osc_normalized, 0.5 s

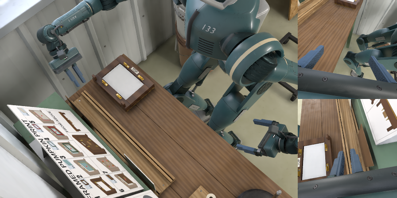R 551 -140 166, -10 68 -73, 97 24 9, 16. L 124 343 105, 38 -74 -56, -91 -41 -7, 110. Base. Camera 574 649 1307, -16 -45 -88, -87 49 -9

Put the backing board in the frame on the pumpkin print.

[0.190, 0.285, -0.065, -0.021, 0.079, 0.001, 0.71, 0.000, 0.000, 0.000, 0.000, 0.000, 0.000, -1.00, 0.000, 0.000, 0.000]
